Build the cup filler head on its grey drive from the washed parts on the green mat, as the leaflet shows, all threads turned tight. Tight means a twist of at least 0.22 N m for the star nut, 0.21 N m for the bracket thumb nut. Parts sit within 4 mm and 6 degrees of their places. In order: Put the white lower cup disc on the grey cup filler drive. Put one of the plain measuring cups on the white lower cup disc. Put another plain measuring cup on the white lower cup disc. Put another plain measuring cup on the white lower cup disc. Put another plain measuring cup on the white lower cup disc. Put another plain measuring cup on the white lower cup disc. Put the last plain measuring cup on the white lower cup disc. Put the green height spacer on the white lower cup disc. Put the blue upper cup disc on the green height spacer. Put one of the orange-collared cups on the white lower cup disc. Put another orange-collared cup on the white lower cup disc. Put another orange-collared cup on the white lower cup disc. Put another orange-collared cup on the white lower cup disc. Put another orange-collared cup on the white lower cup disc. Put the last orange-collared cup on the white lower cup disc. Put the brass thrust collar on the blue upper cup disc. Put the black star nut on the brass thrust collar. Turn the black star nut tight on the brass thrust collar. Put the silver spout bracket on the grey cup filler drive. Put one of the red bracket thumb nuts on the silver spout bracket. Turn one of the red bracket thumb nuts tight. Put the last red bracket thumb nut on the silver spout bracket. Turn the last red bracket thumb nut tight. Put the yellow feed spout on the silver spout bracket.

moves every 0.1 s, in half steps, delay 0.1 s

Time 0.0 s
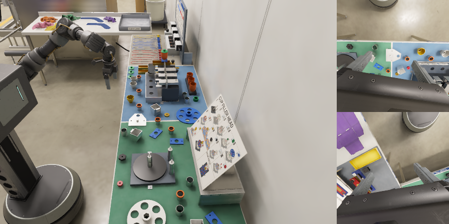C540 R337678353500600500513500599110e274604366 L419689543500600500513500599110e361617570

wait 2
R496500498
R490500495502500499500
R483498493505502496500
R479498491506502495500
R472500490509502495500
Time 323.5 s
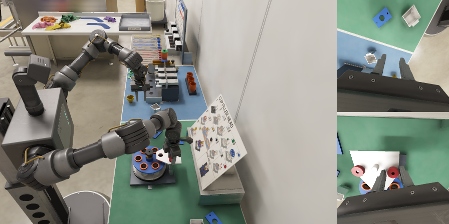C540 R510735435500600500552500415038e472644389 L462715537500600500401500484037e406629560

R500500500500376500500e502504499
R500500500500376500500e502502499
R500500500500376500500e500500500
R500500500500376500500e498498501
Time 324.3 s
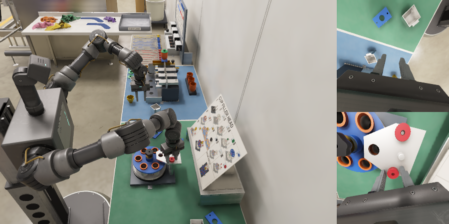C540 R510735435500600500582500557038e472644389 L462715538500600500401500484037e406629560

R498498501500460500500
hold
R500498500500504500500
R500500500500540500500
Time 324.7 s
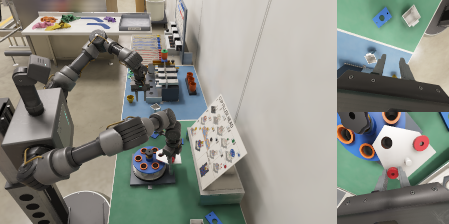C540 R510735435500600500554500584027e471641390 L462715537500600500401500484037e406629560

R500500500500586500500
R500500500500616500500
R500500500500624500500
R500500500500626500500
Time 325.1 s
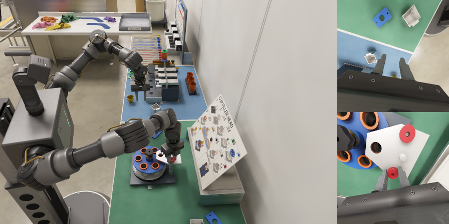C540 R510735435500600500592500538027e473646389 L462715538500600500401500484037e406629560

R499500498500624500500
R499500498500626500500e506518492
R499500498500626500500e502504496
R499500498500624500500e500500497
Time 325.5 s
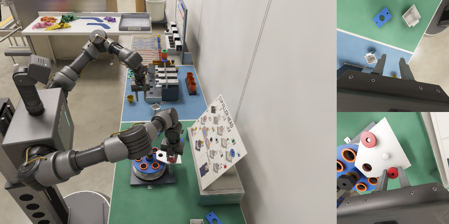C540 R510735435500600500593500463027e474649388 L462715538500600500401500484037e406629560

R499500498500624500500e500500497
R499500498500624500500e500500497
R497500500500624500500e500502497
R497500500500624500500e500500497
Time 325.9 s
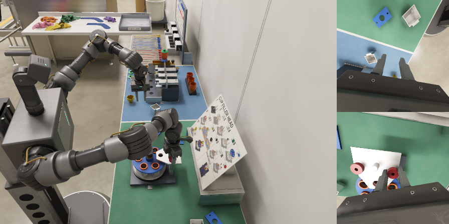C540 R510735435500600500521500402027e474650387 L462715538500600500401500484037e406629560

R497500500500624500500e499498498
R497500500500624500500e499496498
R497500500500622500500e500500500
R497500500500624500500e502502499
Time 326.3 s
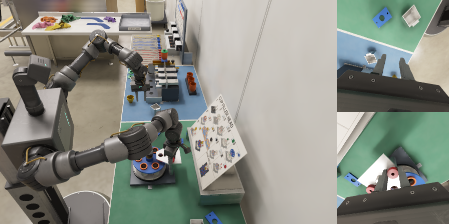C540 R510735435500600500448500414027e474649387 L462715537500600500401500484037e406629560

R496500501500624500500e502504499
R496500501500624500500e500500500
R496500501500624500500e500496503
R497500503500624500500
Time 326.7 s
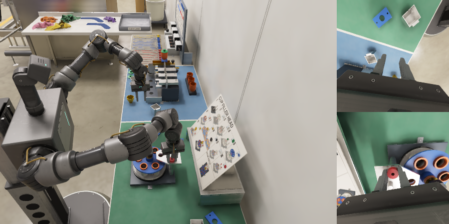C540 R510735435500600500401500485027e474650387 L462715537500600500401500484037e406629560

R498500501500624500500e501502504
R498500501500624500500e498496504
R498500501500624500500e500500503
R498500501500624500500
